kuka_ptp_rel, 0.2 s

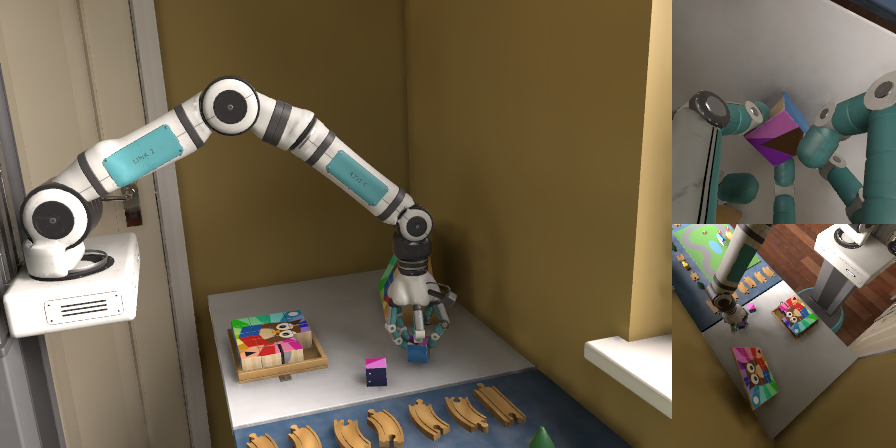R joints 7 56 77 0 47 -155, 694 -79 46, 0 0 -100, -84 54 0, 36, tips 0 -32 147, 26 -8 108, 13 19 147, -13 19 147, -25 -8 108. Torso joints 632. Base. Camera 258 -1185 631, 24 93 -27, 96 -26 -6

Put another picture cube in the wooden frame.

PTP_REL {A1 0.11, A2 -3.73, A3 1.73, A4 0.87, A5 2.16, A6 -0.18}
GRIP(21.5)
